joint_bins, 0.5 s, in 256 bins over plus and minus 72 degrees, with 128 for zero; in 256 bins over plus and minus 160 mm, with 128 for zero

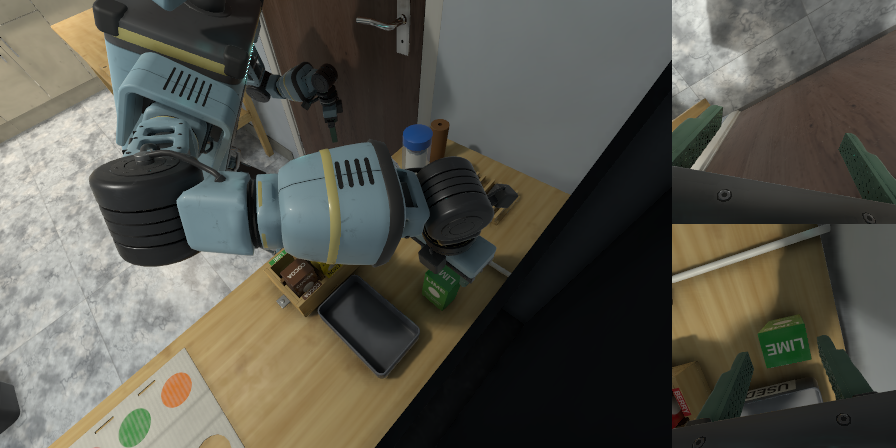R joints -8 117 27 85 -62 68 -33, 532 -511 913, 14 11 -98, 62 -78 0, 61. L joints 23 28 -18 128 24 -108 32, 319 252 631, 0 0 -100, 0 100 0, 110. Torso joints 337. Base. Camera 412 -752 1399, -11 58 -81, 99 -3 -15

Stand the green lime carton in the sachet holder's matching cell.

119 127 126 130 126 117 128 142 128 128 128 128 128 128 128 255 128 128 128 128
